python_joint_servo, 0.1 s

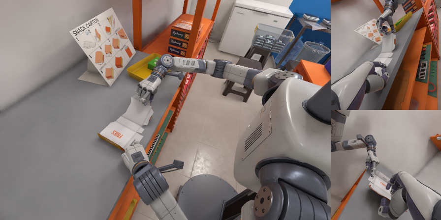R joints 62 41 -62 92 121 -55 -59, 539 -40 64, 0 48 -88, 1 88 48, 15, tips 17 24 106, 18 65 108, 6 43 74, -10 40 66, -22 39 59. L joints 2 14 3 135 40 -87 -17, 446 165 -9, 21 -16 -97, -78 58 -26, 0, tips 33 -78 95, 29 -110 121, 5 -40 64, -10 -37 59, -22 -38 55. Torso joints 562. Base. Camera 282 397 579, 24 -65 -72, -88 -45 11
right.servo_j([1.077, 0.709, -1.084, 1.597, 2.115, -0.959, -1.026])
right.gripper.move(0.015)
right.move_thumb(0.017, 0.024, 0.106)
right.move_index(0.018, 0.065, 0.108)
right.move_middle(0.006, 0.043, 0.074)
right.move_ring(-0.010, 0.040, 0.066)
right.move_little(-0.022, 0.039, 0.059)
left.servo_j([0.038, 0.243, 0.049, 2.356, 0.697, -1.519, -0.299])
left.gripper.move(0.000)
left.move_thumb(0.033, -0.078, 0.095)
left.move_index(0.029, -0.110, 0.121)
left.move_middle(0.005, -0.040, 0.064)
left.move_ring(-0.010, -0.037, 0.059)
left.move_little(-0.022, -0.038, 0.055)
torso.move(0.562)
base.move(0.000, 0.000, 0.000)

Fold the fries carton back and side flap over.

right.servo_j([1.169, 0.685, -1.153, 1.604, 2.072, -0.955, -0.934])
right.gripper.move(0.009)
right.move_thumb(0.017, 0.028, 0.106)
right.move_index(0.018, 0.060, 0.108)
right.move_ring(-0.010, 0.040, 0.065)
right.move_little(-0.021, 0.039, 0.059)
left.servo_j([0.045, 0.248, 0.033, 2.340, 0.679, -1.539, -0.294])
left.move_index(0.028, -0.099, 0.125)
left.move_little(-0.022, -0.038, 0.054)
